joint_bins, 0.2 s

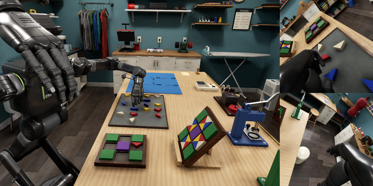R joints 126 45 -76 55 -99 97 -171, 555 -396 418, 0 0 -100, 100 0 0, 96, tips 15 -12 123, 21 106 124, 4 106 125, -13 107 122, -28 104 102. L joints 61 81 -61 108 116 -62 -55, 394 321 39, 2 -5 -100, -31 95 -5, 24, tips 16 -20 106, 16 -74 107, 6 -44 74, -10 -40 66, -21 -39 59. Torso joints 268. Camera 854 -631 540, -38 85 -36, 91 41 2

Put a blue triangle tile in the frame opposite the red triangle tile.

128 128 128 128 128 128 128 255 128 128 128 128 128 128 128 128 128 128 128 128 128 128 128 127 129 128 128 128 128 127 63 128 128 128 128 128 128 128 128 128 128 128 128 128 128 128 128
